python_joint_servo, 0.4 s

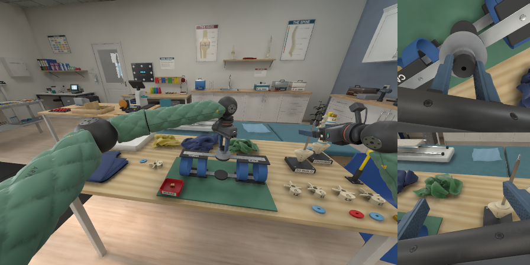R joints -11 52 55 138 -127 76 11, 523 -647 315, 93 -20 -29, -16 -97 17, 110. L joints 96 -1 -84 85 -85 96 -163, 680 -303 191, 0 1 -100, 94 34 0, 30. Torso joints 522. Base. Camera 149 -31 535, 88 -24 -41, -26 -97 0
right.servo_j([-0.198, 0.907, 0.964, 2.407, -2.224, 1.332, 0.198])
right.gripper.move(0.110)
left.servo_j([1.676, -0.019, -1.475, 1.484, -1.477, 1.676, -2.851])
left.gripper.move(0.030)
torso.move(0.522)
base.move(0.000, 0.000, 0.000)

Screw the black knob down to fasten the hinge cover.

left.servo_j([1.676, -0.019, -1.474, 1.486, -1.476, 1.678, -2.850])
left.gripper.move(0.042)
